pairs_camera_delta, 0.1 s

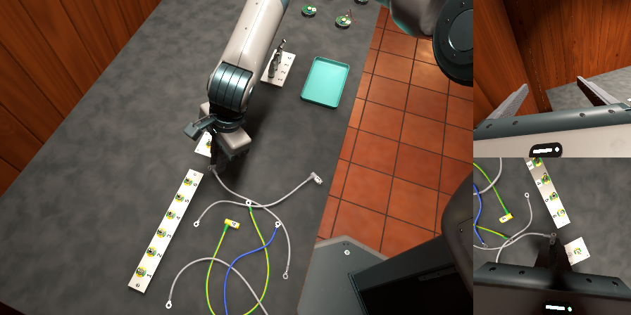R -46 18 764, -14 55 82, -55 -73 40, 13. L -200 270 304, -80 -45 41, 59 -70 40, 128. Camera 723, 0 -48 -88

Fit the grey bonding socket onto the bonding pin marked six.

R: position x=-36 y=+3 z=-26 rotation rx=-9.3 ry=-12.3 rz=+6.3 grip=-13 | L: position x=+0 y=+0 z=+0 rotation rx=+0.0 ry=+0.0 rz=+0.0
